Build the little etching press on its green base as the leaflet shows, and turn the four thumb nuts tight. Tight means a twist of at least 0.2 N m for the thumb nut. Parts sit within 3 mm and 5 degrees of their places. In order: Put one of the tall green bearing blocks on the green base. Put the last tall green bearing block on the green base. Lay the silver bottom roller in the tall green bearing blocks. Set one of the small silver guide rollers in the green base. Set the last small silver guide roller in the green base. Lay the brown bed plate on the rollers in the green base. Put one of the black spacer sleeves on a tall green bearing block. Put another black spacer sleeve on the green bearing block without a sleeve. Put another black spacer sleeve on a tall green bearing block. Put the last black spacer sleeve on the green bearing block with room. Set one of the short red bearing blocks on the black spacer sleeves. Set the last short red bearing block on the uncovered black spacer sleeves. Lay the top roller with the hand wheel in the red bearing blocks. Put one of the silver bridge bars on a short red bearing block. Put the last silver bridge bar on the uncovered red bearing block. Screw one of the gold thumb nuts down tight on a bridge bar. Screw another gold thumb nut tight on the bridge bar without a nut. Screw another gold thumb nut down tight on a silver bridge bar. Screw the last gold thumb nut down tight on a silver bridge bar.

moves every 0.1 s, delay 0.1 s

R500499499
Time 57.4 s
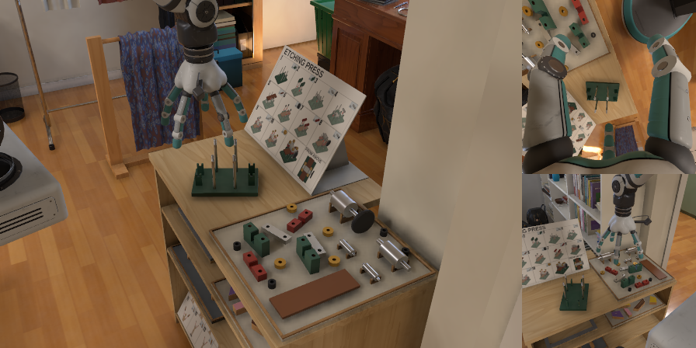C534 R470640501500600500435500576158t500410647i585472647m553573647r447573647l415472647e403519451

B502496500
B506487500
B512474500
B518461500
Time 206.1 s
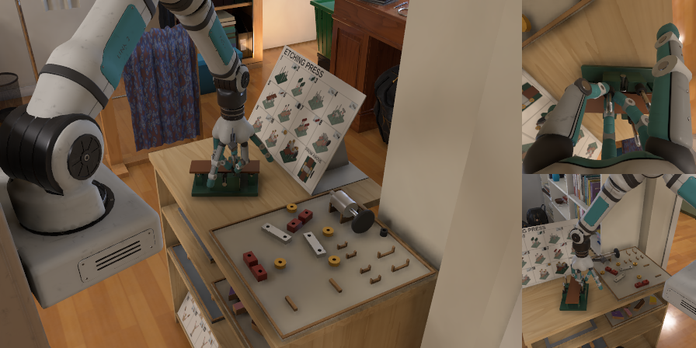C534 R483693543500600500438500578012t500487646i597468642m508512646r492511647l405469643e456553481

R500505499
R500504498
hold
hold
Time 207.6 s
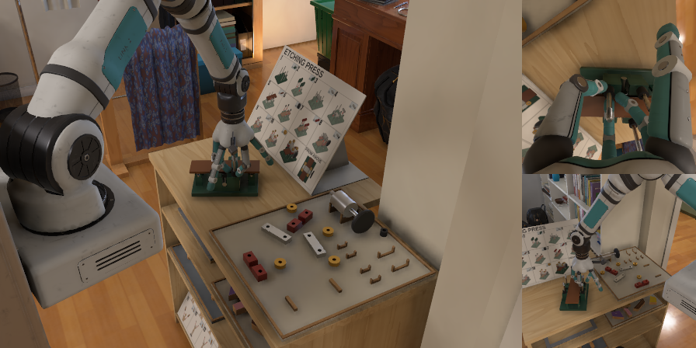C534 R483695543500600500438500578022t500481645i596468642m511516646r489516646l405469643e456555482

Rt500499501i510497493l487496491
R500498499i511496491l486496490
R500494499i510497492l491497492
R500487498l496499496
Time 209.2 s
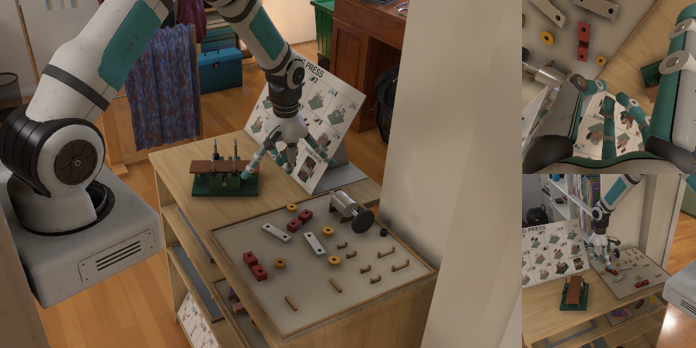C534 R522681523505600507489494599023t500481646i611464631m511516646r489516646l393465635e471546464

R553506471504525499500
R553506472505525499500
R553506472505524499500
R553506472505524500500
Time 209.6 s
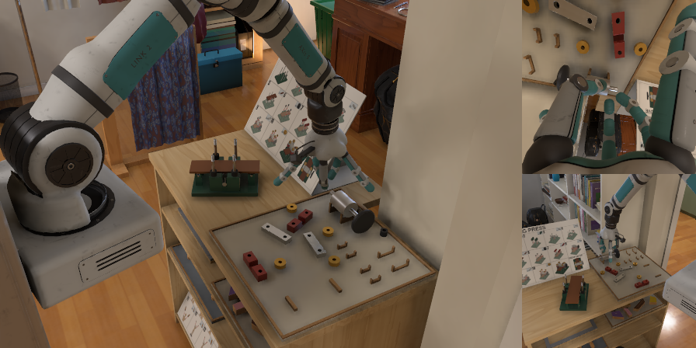C534 R542684513508599511521488597023t500481646i611464631m511516646r489516646l393465635e479550460

R552507471506524500500
R552508472506524500500
R548512474505520500500
R539517479503513500500
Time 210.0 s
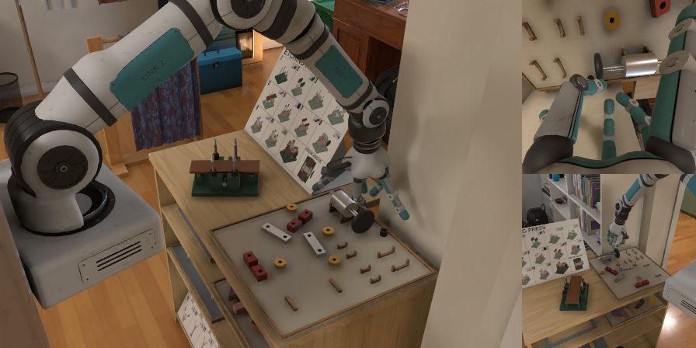C534 R565688501512598515553481582023t500481646i611464631m511516646r489516646l393465635e490557453

R526521485501506500500
R512523493
R502518498
R499508500
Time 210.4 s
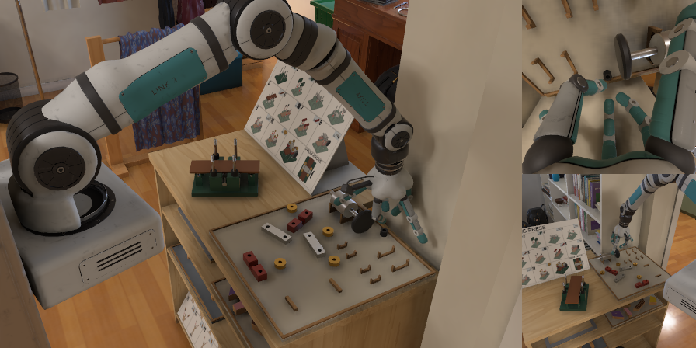C534 R574698496512598516560480577023t500481646i611464631m511516646r489516646l393465635e498569451

hold
hold
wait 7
R499499500
hold
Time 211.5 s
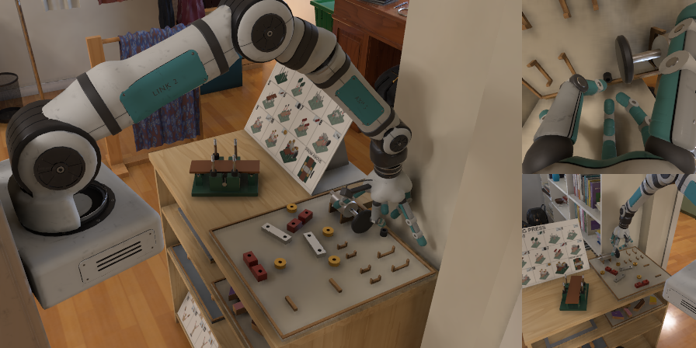C534 R574698496513598516560480577023t500481646i611464631m511516646r489516646l393465635e498569451

hold
hold
R499503499
R499508499
R500515500501500500500
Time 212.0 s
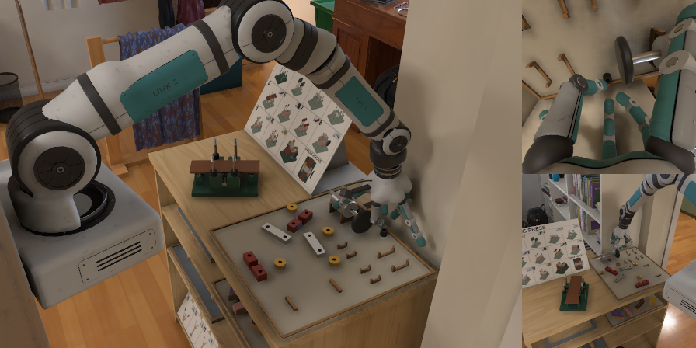C534 R574700496513598516560480577023t500481646i611464631m511516646r489516646l393465635e499570451

R500519500
R499518499
R499514499
R499507500
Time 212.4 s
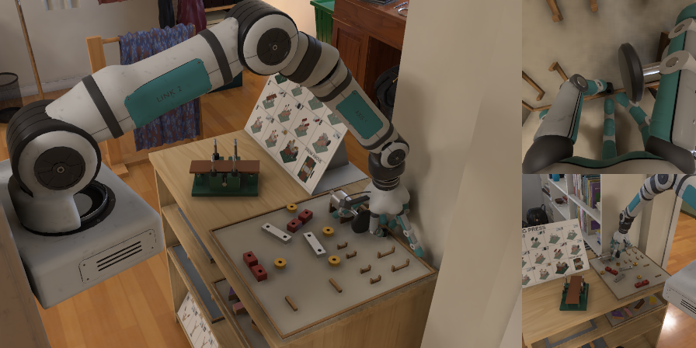C534 R574707496512598516560479577023t500481646i611464631m511516646r489516646l393465635e500574452

hold
hold
R500499499
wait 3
R499499498500501500500
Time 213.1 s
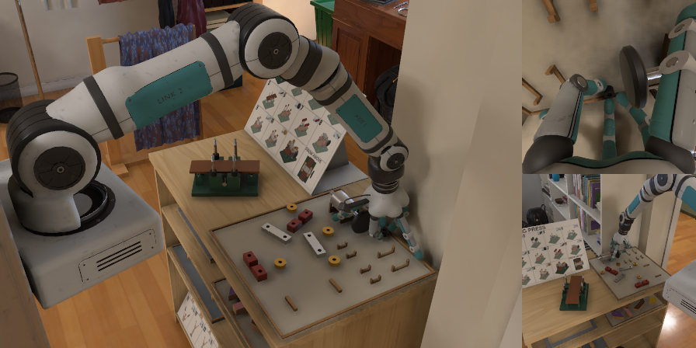C534 R574708497513598516560479577023t500481646i611464631m511516646r489516646l393465635e501576452

R498499497499502501500
R497498496498502502500
R497498496497501502500
R497498496498502501500
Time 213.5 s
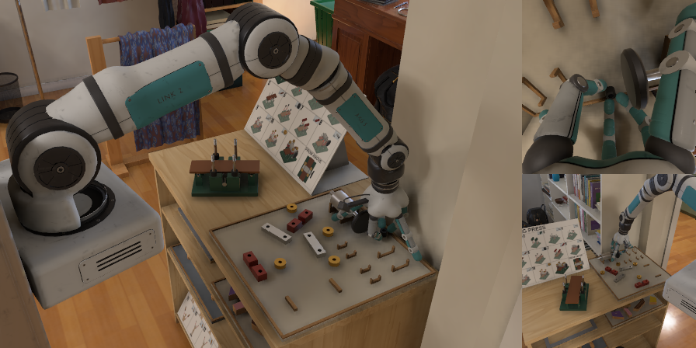C534 R573708495511598514562482576023t500481646i611464631m511516646r489516646l393465635e501576452

R497499496498502501500
R497499496498502502500
R497499496498502502500
R497499496498502502500
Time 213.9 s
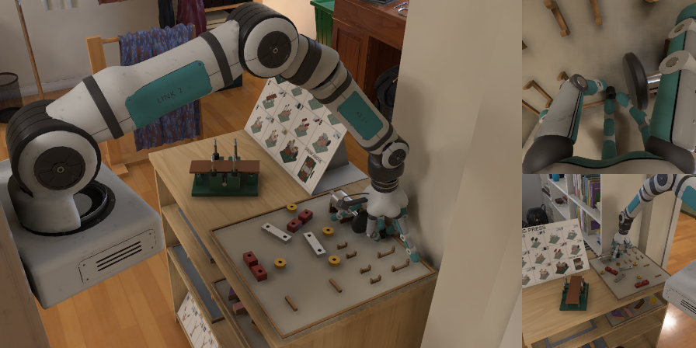C534 R572708494509599511565486575023t500481646i611464631m511516646r489516646l393465635e501576453

R497499496498502502500
R498499497497501502500
R500499500496500503500
R502499502495500504500
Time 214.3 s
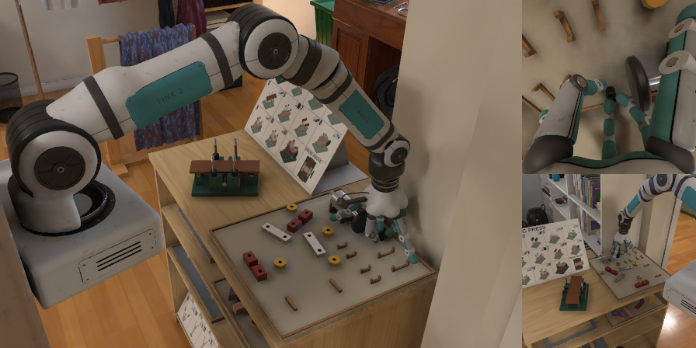C534 R572708493506600506567492574023t500481646i611464631m511516646r489516646l393465635e501577453

R502499501496500504500
R501500500497500503500
R500500500498500502500
R499501500498500501500
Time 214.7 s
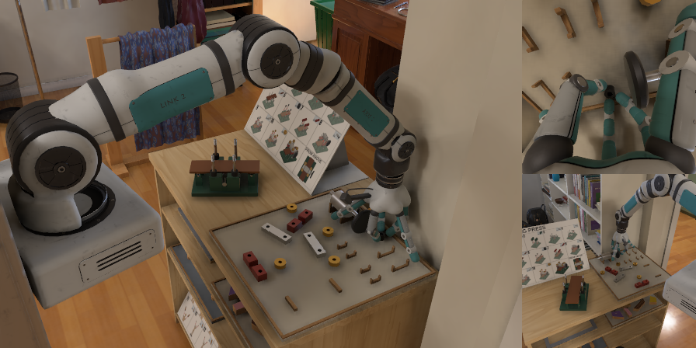C534 R572708493501600501567499574023t500481646i611464631m511516646r489516646l393465635e501582455

hold
hold
R500499499
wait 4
Rt500502500m499498500r502497500l494498494
Rt500504500m498497500r502496500
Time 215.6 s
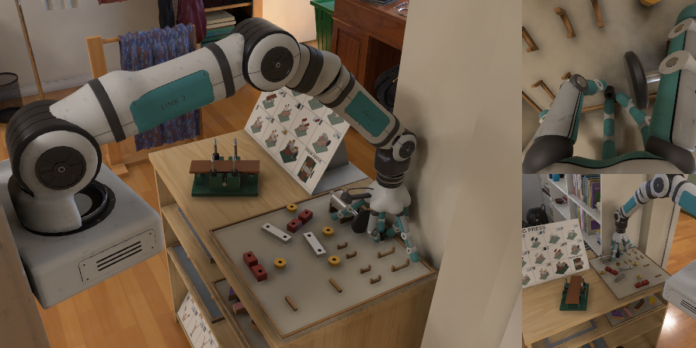C534 R572709493500600500567500574023t500481646i611464631m511516646r489516646l393465635e502583455

Rr502496500
Rt500504500m498497500r503496500
Rt500504500m498496500r503496500
Rt500504500r503496500
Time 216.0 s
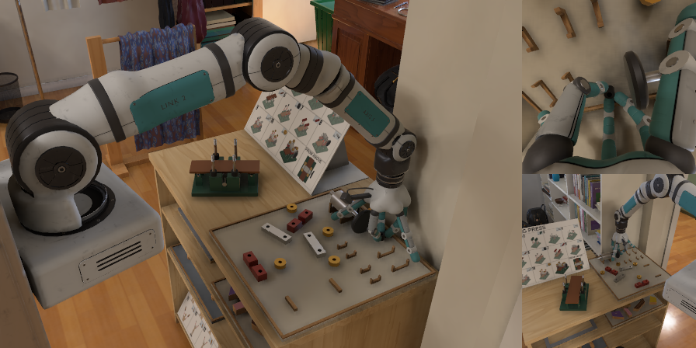C534 R572709493501600500567500574015t500485647i611464631m509513647r491512647l392465633e502583455

Rt500502499m499498499r502497498l496499496
Rt500508494i499501501m495494495r505493494l498499498
Rt500514490i496502504m492490492r508489491l501500501
Rt500515490i493502506m492490492r508489491l504501503
